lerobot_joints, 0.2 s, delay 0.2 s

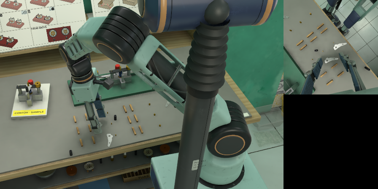R joints -79 41 -46 108 26 56 130, 351 270 49, -7 -20 -98, -94 34 0, 65. Torso joints 300. Camera -565 379 979, 72 -20 -66, -24 -97 2
{"j1.pos": -78.9, "j2.pos": 40.6, "j3.pos": -46.2, "j4.pos": 107.6, "j5.pos": 26.3, "j6.pos": 56.2, "j7.pos": 129.8, "grip.pos": 47, "t1.pos": 300.3}

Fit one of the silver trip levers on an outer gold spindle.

{"j1.pos": -78.1, "j2.pos": 41.7, "j3.pos": -45.3, "j4.pos": 107.7, "j5.pos": 27.2, "j6.pos": 55.0, "j7.pos": 129.3, "grip.pos": 47, "t1.pos": 300.3}
